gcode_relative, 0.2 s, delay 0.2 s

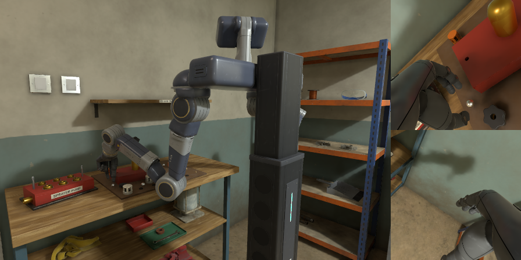R 231 -663 114, 0 0 -100, 100 0 0, 96, tips 15 -12 123, 21 106 124, 4 106 125, -13 107 122, -28 104 102. L 491 321 56, 0 0 -100, -99 10 0, 38, tips 15 -20 125, 24 -73 125, 6 -73 126, -10 -40 66, -22 -39 59. Base. Camera -487 698 398, 74 -66 -13, -67 -74 0

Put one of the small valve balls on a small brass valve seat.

T2 G91 G1 X0.0 Y0.0 Z0.0 A0.0 B0.0 C0.0 S38.5
